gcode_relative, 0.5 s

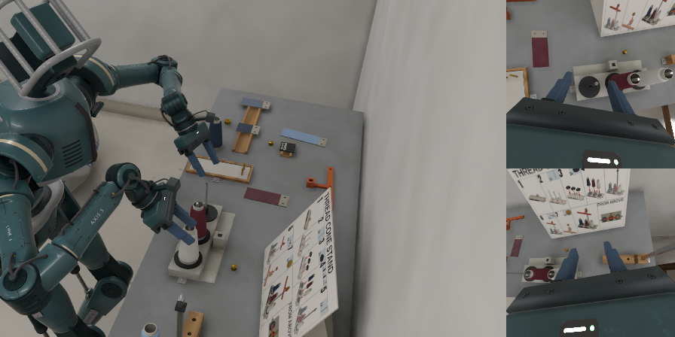R 474 -213 295, 71 12 -70, 17 -99 0, 48. L 435 173 194, 56 -20 -80, -33 -94 1, 66. Base. Camera 704 -1236 1283, -8 79 -60, 98 17 9

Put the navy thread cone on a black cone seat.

T2 G91 G1 X5.4 Y118.8 Z-6.1 A0.0 B1.0 C16.7 S65.8
